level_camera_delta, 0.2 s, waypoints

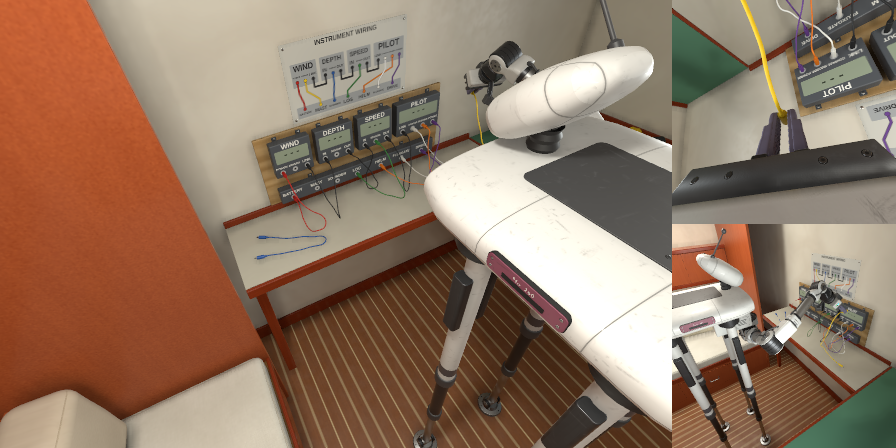R 407 528 1170, -8 69 72, -99 -1 -11, 12. Base. Camera 1705, -7 68 73, 99 11 0

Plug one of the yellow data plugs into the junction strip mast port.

R499415503505463501488 B500500500
